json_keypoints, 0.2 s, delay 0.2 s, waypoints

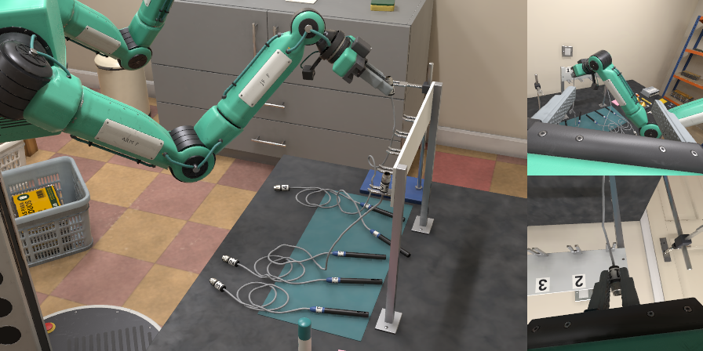R 804 -235 368, 72 -35 -60, 41 91 -3, 15. L 520 133 530, 25 -97 -7, -97 -25 2, 110. Camera 272 -1490 1052, 17 81 -56, 97 -23 -4
{"right": {"points": [717.3, -193.5, 439.6, 796.9, -251.0, 368.4, 811.1, -219.2, 367.2]}, "left": {"points": [490.6, 248.9, 538.2, 457.5, 116.7, 530.8, 583.4, 149.2, 528.8]}}

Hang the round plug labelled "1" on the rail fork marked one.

{"right": {"points": [717.3, -193.2, 419.5, 800.0, -244.0, 348.2, 808.2, -225.8, 347.4]}, "left": {"points": [490.7, 248.4, 538.2, 457.5, 116.3, 530.7, 583.4, 148.7, 528.9]}}
